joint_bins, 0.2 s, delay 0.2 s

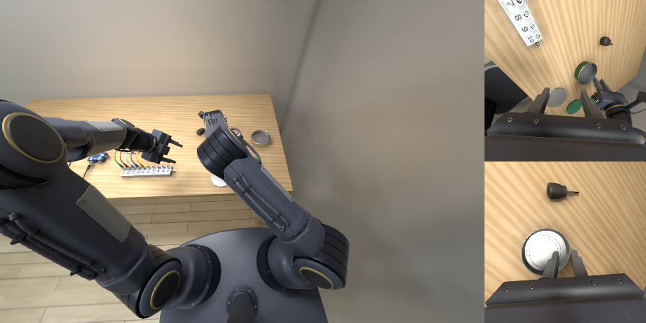R joints -50 77 -51 66 33 38 142, 642 50 79, 42 2 -91, 67 -68 29, 24. L joints -27 23 -45 108 37 43 15, 483 219 179, 31 -38 -87, 75 -46 47, 60. Torso joints 515. Camera 44 -6 717, 56 -7 -82, -11 -99 0

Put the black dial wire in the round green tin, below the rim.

125 115 125 138 125 131 122 145 128 128 128 128 128 128 128 140 128
